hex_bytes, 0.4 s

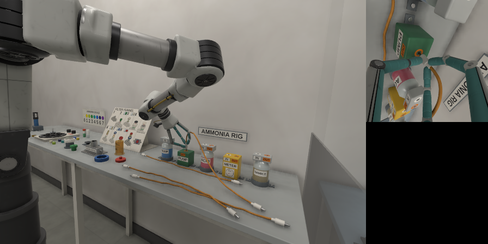R 23 241 889, 51 76 39, 54 -64 54, 11, tips 0 -17 200, 9 4 197, -7 5 197. Base. Camera 358, 0 14 99, 100 -3 0

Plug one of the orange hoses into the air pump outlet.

8047D582E800800800FFF800800800800800800800800800800800800
